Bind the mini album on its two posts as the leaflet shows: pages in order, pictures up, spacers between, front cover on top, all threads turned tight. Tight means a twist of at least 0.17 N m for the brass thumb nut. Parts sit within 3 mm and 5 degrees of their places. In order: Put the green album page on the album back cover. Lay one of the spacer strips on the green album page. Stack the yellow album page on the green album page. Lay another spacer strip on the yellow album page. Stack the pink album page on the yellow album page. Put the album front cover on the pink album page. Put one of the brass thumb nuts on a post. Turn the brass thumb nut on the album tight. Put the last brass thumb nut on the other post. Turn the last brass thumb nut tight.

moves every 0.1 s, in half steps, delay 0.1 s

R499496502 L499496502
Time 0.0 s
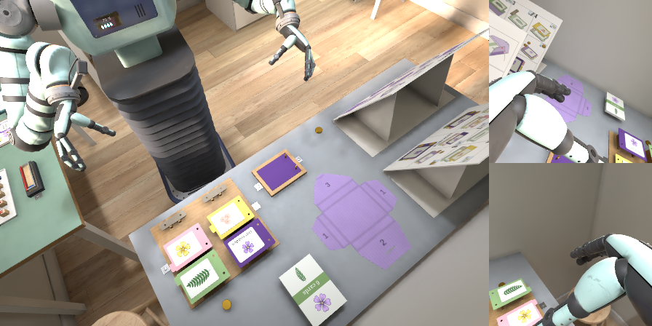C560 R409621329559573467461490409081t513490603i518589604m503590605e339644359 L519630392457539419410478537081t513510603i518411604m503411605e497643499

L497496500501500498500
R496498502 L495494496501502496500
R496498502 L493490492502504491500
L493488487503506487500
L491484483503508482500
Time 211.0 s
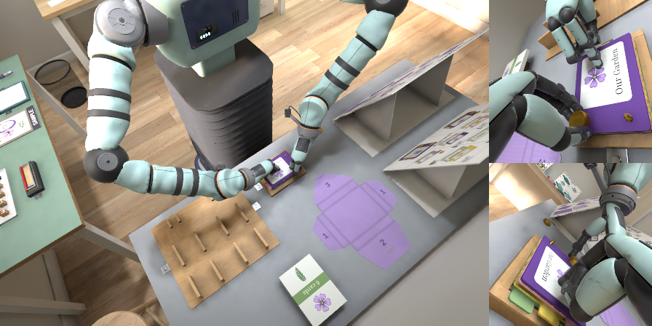C560 R505698350537591521579457545000t518537568i514542605m505537563e413626324 L525696356501600499536500593016t514477604i520448606m506449605e573598409

Lt499482494i498511496m499509496
Lt499494499i499504499m500503499
Lt500501500i500499500m500499500
Ri499504500 Lt500501500i500499500
L497498506t500502500i500499500m500499500
Lt500502500i500498500m500499500
Lt500505499i500494499m500494499
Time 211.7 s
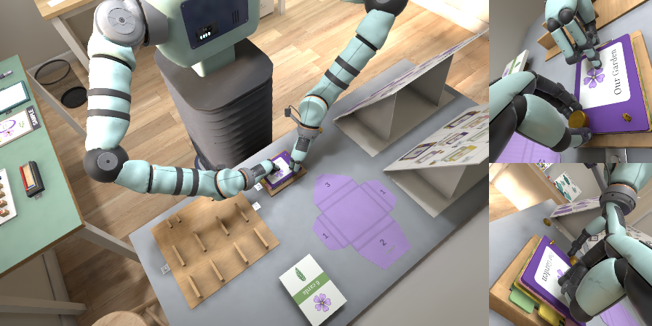C560 R505698350537591521579458545000t518537568i514543605m505537563e413626324 L525696356501600500537500593021t514479605i520445606m505445606e573598409

Lt499505500i500492499m500492499
Lt499503500i500495500m500492499
Li500498500m500496500
L500498500500496500500m500499500
L500496500500482500500m500501500
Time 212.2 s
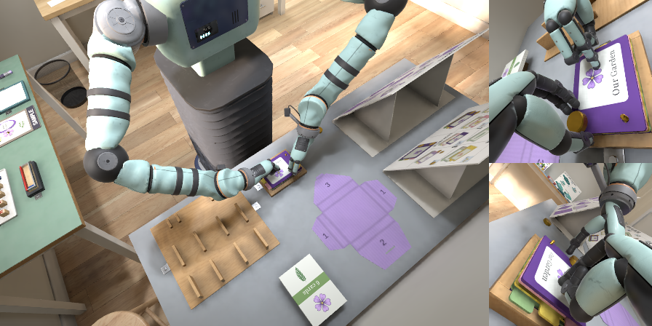C560 R505698350537591521579458545000t518537568i514543605m505537563e413626324 L524696356500600500536500593033t513483604i520438605m505437605e573598409

L500496500500462500500
L501496499500440500500m500501500e496528498
L501498501500422500500
L501498501499416499500e480546491
L500498500499418499500
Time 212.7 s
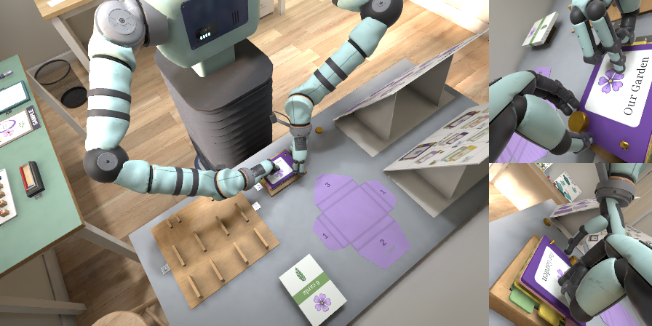C560 R505698350537591521579458545000t518537568i514543605m505537563e413626324 L525696356500600501486499599032t513483604i520438605m505438605e573605409

L500498500499432499500
L501498501499450499500e478524485
L501498501499474499500
hold
hold
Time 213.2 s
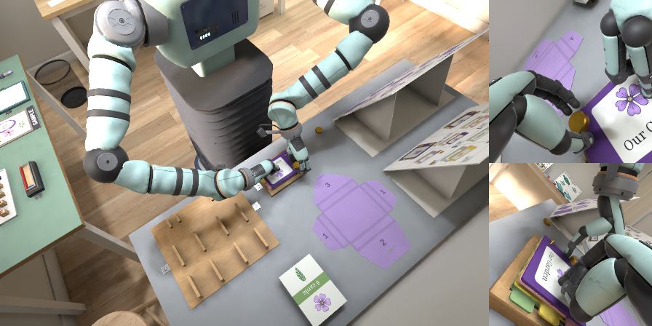C560 R505698350537591521579458545000t518537568i514543605m505537563e413626324 L525696356500600500443500582032t513483604i520438605m505438605e567612406

Ri500503500
Ri500503500
hold
L500498500500498500500t500497500i500502500m500502500
Ri499503500 Lt500495500i500505500m500505500
Ri499503500
Ri499503500 Lt500496500i500505500m500505500
Lt500501500i500505500m500505500
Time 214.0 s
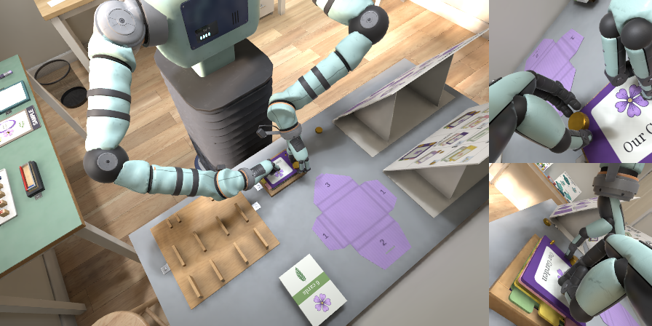C560 R505698350537591521579458545000t518537568i514543605m505537563e413626324 L525696356500600500443500582025t513480604i520442605m505442605e567613405

Lt500501500i500505500
Li500505500m500505500
Li500505500m500500501
Lt500498500i500501500m500501500
Lt501488497i499504498m500504497
Lt502479494i498509496m499509495
L500498503t501481494
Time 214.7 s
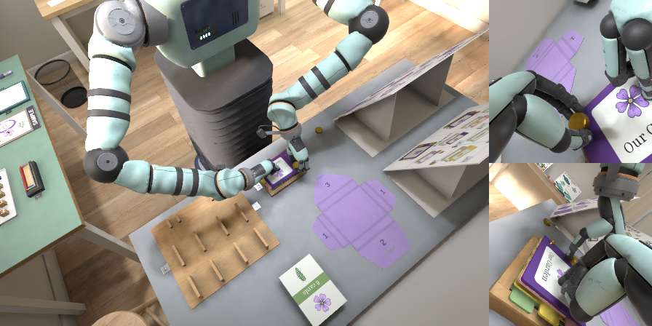C560 R505698350537591521579458545000t518537568i514543605m505537563e413626324 L525696355500600500443500582019t513479605i520448606m505447605e567613405

L500496503500504500500i499510497m500509497
L500496503500514500500
L500496503500526500500t500483495m500509497
L500496503500538500500t500480494i498511496m499510496
L500498503500546500500t499478492i497512495m499511495
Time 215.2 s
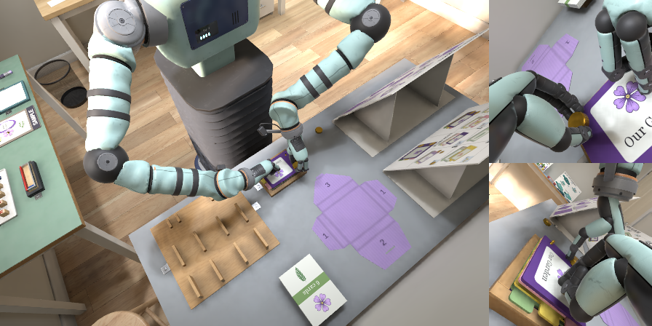C560 R505698350537591521579458545000t518537568i514543605m505537563e413626324 L525696356500600500451500587017t515477604i521449605m506448605e568612406

L498498504500548500500t498475491i497514495m500512495e515472507
L498496504501548501500i497513495
L498496504501550501500t496477491
L498498504500550500500t495477491m500512494
L498498504500548500500
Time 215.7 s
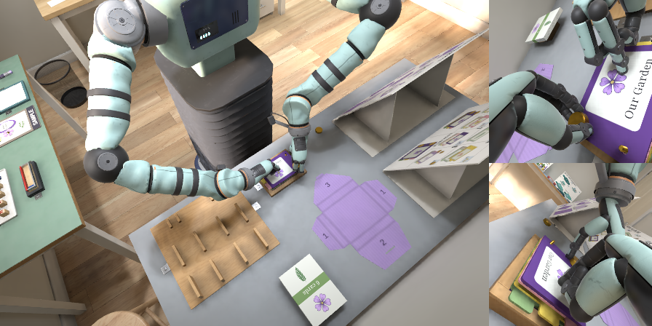C560 R505698350537591521579458545000t518537568i514542605m505537563e413626324 L525696356500600500494500600015t518476604i520449605m505448605e572605409

L498496504501546501500e502470496
L498496504501542501500t493477491
L500498506500534500500
L500498506500520500500
Lt492479491m500514493
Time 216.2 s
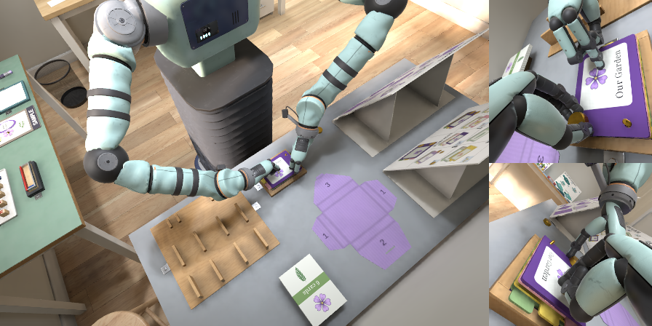C560 R505698350537591521579457545000t518537568i514543605m505537563e413626324 L524696356500600500533500594013t518474604i520450605m505447605e573599409

hold
hold
Lt496490496i499505498m499508497
Lt501500500i500499500m499500500
Ri500502500 Lt500501500m499499500
Ri500502500 Lt500501500i500499500m500499500
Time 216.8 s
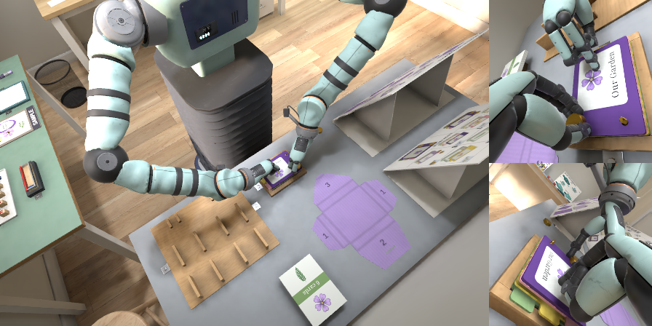C560 R505698350537590521579457545000t518537568i514543605m505537563e413626324 L524696356500600500536500593014t517475604i519450605m506446605e573599409

Lt499501500i500499500m500499500
Ri500503500 Lt499502500i500498500m500498500
Ri499503500 Lt497508501i500491500m500493500
Lt496508501i500490500m499493500
Lt497505500i500490499m499493499
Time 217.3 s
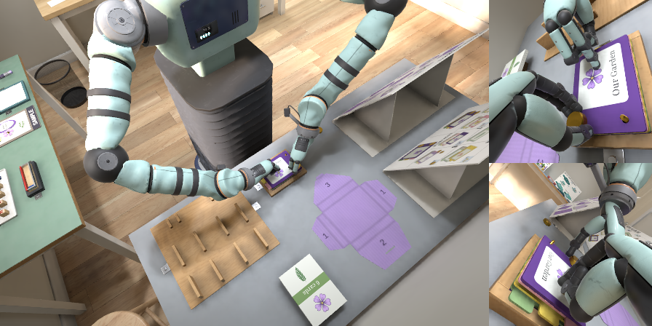C560 R505698350537591521579458545000t518537568i514542605m505537563e413626324 L524696356501600500536500593022t517478604i520445605m506442605e573599409

Lt498501500i500493500
L500496500500490500500i500499500m499500500
L500496500500474500500i500502501m500502501
L500496500500452500500t499500500e499522501
L500498500500430500500m501502500
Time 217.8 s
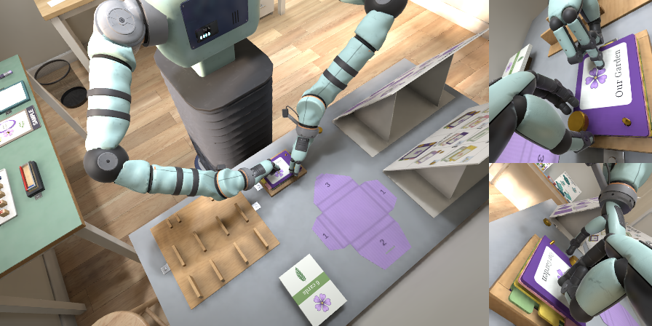C560 R505698350537591521579458545000t518537568i514542605m505537563e413626324 L525696356500600500527500596034t513483605i520437605m505436605e574600409

L500498500500418500500e485546495
L501498501499414499500
Ri499504500 L499498501499424499500e471542484
L499498501499440499500
L500498500499462499500
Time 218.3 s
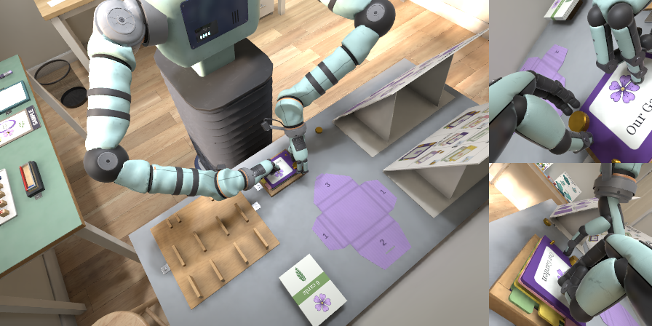C560 R505698350537591521579458545000t518537568i514542605m505537563e413626324 L525696356500600501458499591032t513483605i520438606m506438605e569611407

L501498501499484499500
L500498503
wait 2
L501498501
Lt500497500i500504500m500503500
L501498501t500495500i500506500m500505500
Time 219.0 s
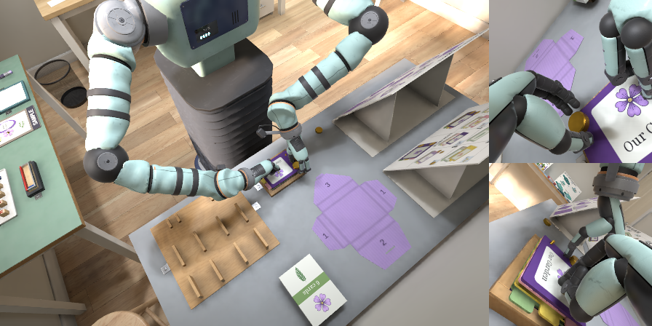C560 R505698350537591521579458545000t518537568i514543605m505537563e413626324 L525696356500600500443500582032t513483605i520438606m506438605e567614406

Ri500503500 Li500506500
Lt500495500i500507500m500505500
Lt500501500i500507500m500505500
Lt500501500i500507500m500505500
Ri499503500 Li500502499m500505500
